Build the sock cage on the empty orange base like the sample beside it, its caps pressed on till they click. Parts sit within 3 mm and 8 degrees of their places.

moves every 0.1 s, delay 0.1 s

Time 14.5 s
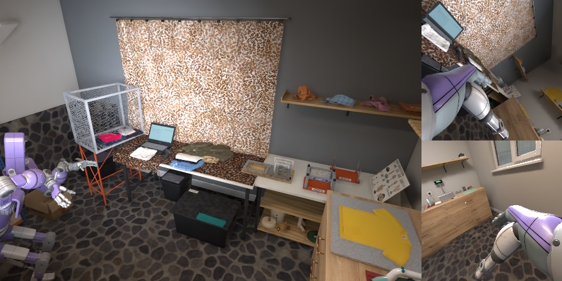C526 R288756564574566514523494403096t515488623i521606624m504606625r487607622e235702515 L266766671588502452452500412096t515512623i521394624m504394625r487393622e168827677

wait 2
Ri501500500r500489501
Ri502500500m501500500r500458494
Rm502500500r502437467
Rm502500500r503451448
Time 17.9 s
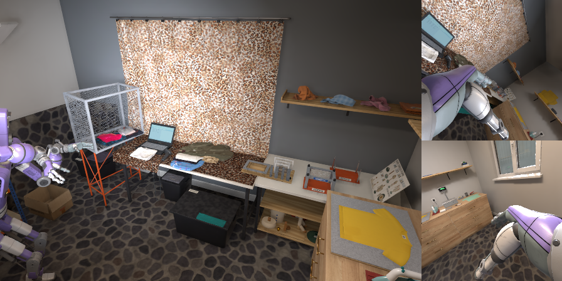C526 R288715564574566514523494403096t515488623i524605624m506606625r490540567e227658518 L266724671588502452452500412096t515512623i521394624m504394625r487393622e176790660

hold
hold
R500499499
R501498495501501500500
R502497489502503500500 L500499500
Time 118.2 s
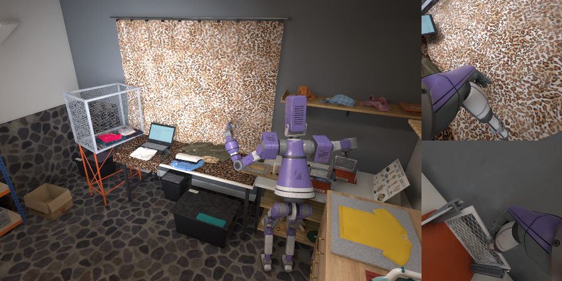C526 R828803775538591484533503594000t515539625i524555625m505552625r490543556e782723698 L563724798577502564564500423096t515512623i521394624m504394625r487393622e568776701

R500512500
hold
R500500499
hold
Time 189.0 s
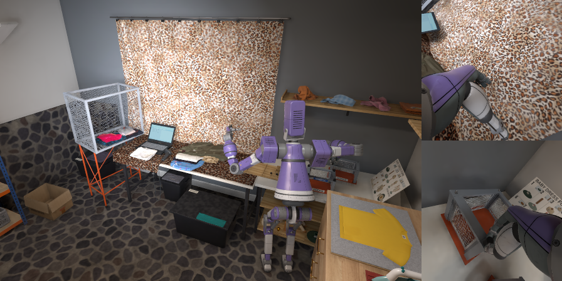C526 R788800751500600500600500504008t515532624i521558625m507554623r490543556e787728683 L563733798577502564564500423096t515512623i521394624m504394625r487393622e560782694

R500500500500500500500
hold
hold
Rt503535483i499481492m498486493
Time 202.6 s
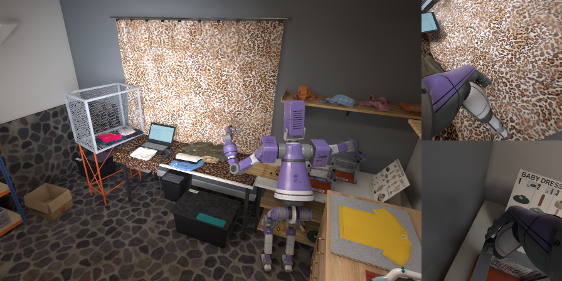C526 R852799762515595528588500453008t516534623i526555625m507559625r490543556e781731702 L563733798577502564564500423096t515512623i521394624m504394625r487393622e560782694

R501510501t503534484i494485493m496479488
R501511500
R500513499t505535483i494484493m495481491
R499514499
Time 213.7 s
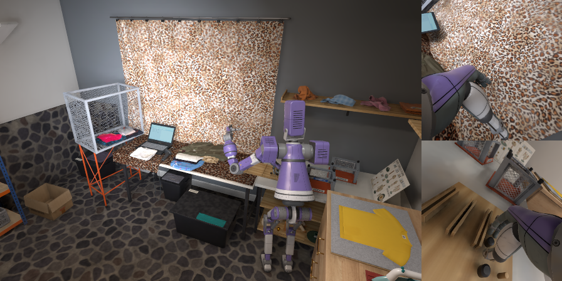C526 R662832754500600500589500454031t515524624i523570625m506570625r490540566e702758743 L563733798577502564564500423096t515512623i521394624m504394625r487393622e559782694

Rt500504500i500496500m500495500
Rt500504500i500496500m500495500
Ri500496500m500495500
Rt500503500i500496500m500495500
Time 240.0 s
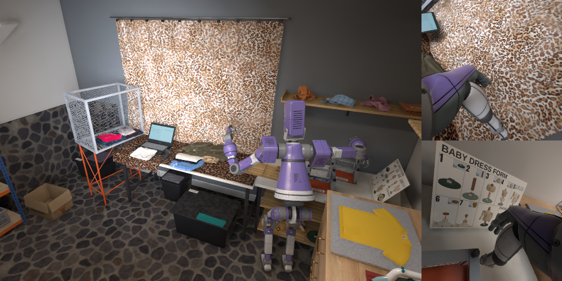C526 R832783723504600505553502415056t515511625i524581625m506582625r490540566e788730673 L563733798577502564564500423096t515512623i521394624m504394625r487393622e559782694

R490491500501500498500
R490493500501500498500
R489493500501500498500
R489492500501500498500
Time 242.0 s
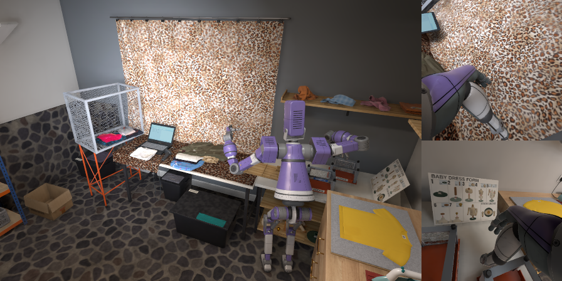C526 R782766722530594518553499415055t515512625i524581625m506582625r490540566e784706672 L563733798577502564564500423096t515512623i521394624m504394625r487393622e559782694

R473512500e495486520
R487513500e495489514
R496507500e497494506
R499502500
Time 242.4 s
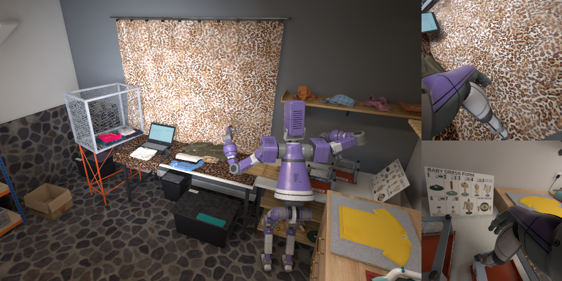C526 R774771722529594517553499415055t515512625i524581625m506582625r490540566e783702678 L563733798577502564564500423096t515512623i521394624m504394625r487393622e559782694

hold
hold
hold
hold
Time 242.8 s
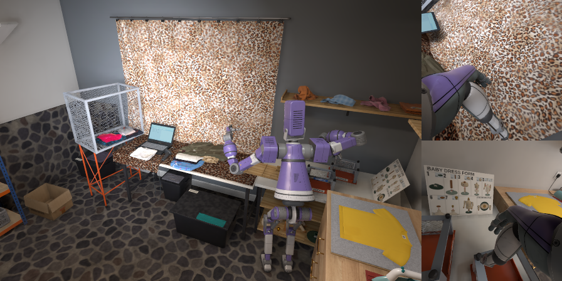C526 R774771722529594518553500415055t515512625i524581625m506582625r490540566e783702678 L563733798577502564564500423096t515512623i521394624m504394625r487393622e559782694

hold
hold
hold
hold
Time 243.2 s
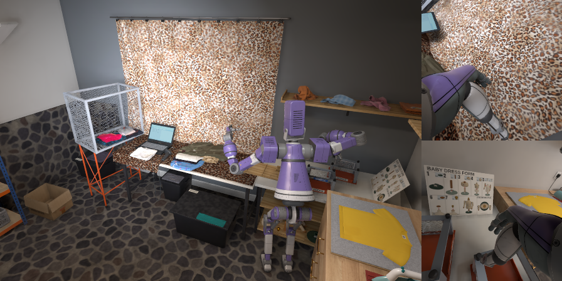C526 R774771722529594517553500415055t515512625i524581625m506582625r490540566e783702678 L563733798577502564564500423096t515512623i521394624m504394625r487393622e559782694

done
